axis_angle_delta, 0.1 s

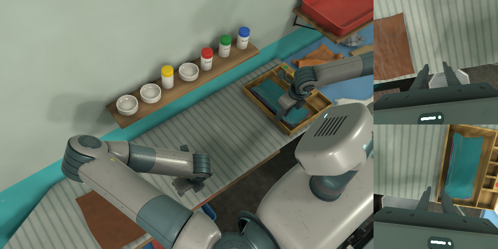R 421 -418 91, 14 0 -99, -4 -100 0, 31. L 411 77 75, 21 -2 -98, -9 -100 0, 46. Base. Camera -24 453 1312, 44 -37 -82, -62 -78 2

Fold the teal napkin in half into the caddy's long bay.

right position: -1.6 -3.7 -1.2; rotation: -0.71 0.70 -0.07 0.4; gripper: 2.8
left position: 0.0 0.0 0.0
base: 0.0 0.0 0.0
